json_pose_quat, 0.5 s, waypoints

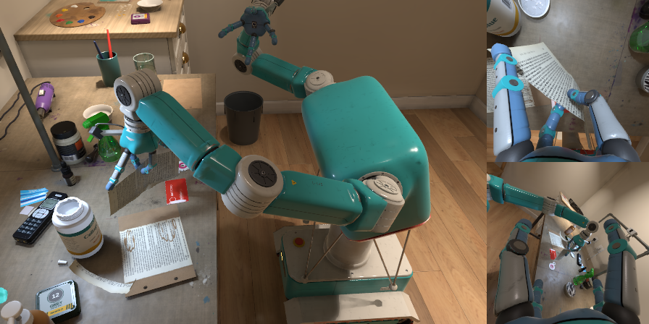R 381 -142 1032, 31 94 -14, 95 -31 3, 126, tips 0 -73 123, 72 0 123, 0 72 123, -72 0 123. L 650 157 847, 16 -5 -99, 80 -58 15, 3, tips 0 8 123, 93 0 111, 0 -8 123, -94 0 111. Camera 453 794 1406, -5 -75 -66, -100 6 0
{"right": {"position": [0.381, -0.142, 1.032], "rotation": [0.377, -0.606, -0.449, -0.537], "gripper": 0.126, "thumb": [0.000, -0.073, 0.123], "index": [0.072, 0.000, 0.123], "middle": [0.000, 0.072, 0.123], "ring": [-0.072, 0.000, 0.123]}, "left": {"position": [0.650, 0.157, 0.847], "rotation": [0.056, 0.888, 0.452, 0.061], "gripper": 0.003, "thumb": [0.000, 0.008, 0.123], "index": [0.093, 0.000, 0.111], "middle": [0.000, -0.008, 0.123], "ring": [-0.094, 0.000, 0.111]}}

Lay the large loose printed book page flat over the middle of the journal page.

{"right": {"position": [0.380, -0.142, 1.031]}, "left": {"position": [0.649, 0.159, 0.847], "rotation": [0.056, 0.890, 0.448, 0.061], "gripper": 0.000, "thumb": [0.000, 0.000, 0.123], "index": [0.096, 0.000, 0.108], "middle": [0.000, 0.001, 0.125], "ring": [-0.097, 0.000, 0.109]}}
